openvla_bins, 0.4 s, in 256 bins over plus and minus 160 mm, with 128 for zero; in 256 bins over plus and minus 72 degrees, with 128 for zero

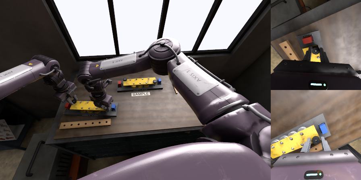R -178 105 649, 1 62 79, 93 29 -24, 35. L -387 68 679, -1 62 79, 37 -73 58, 26. Base. Camera 660, 0 -61 -79

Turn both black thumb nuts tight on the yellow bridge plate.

128 128 128 128 128 128 0 128 128 128 128 128 128 0 128 128 128
